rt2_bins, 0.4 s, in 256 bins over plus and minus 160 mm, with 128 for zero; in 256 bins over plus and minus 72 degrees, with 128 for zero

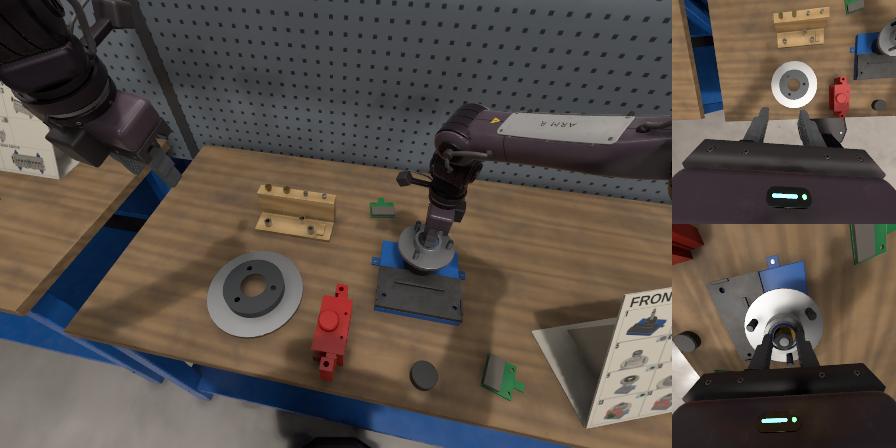R 571 -216 147, 0 0 -100, 95 -31 0, 33. L 441 233 455, 30 0 -96, -33 -94 -10, 43. Base. Head 0 50. Camera 133 1 720, 63 0 -77, 0 -100 0

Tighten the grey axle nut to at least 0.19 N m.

0 128 128 128 128 128 140 255 128 128 128 128 128 128 155 128 128 128 128 128
